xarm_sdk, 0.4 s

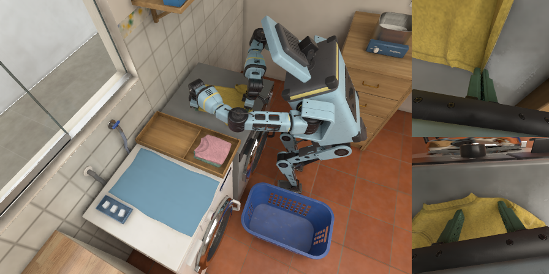R 401 80 869, 17 -1 -99, 0 100 -1, 63. L 699 139 876, 15 -9 -98, 1 100 -9, 3. Base. Camera 250 1072 2023, 24 -53 -82, -95 -28 -10
right.set_servo_cartesian([401.3, 80.2, 868.8, -179.5, 9.9, -179.7])
right.set_gripper_position(491)
left.set_servo_cartesian([698.6, 138.5, 876.4, -174.7, 8.6, -179.8])
left.set_gripper_position(20)
base.move(0.0, 0.0, 0.0)

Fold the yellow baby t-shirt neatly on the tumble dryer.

right.set_servo_cartesian([387.4, 94.0, 897.3, -179.6, 9.9, -180.1])
right.set_gripper_position(451)
left.set_servo_cartesian([698.6, 138.7, 876.3, -174.7, 8.6, -179.8])
left.set_gripper_position(23)
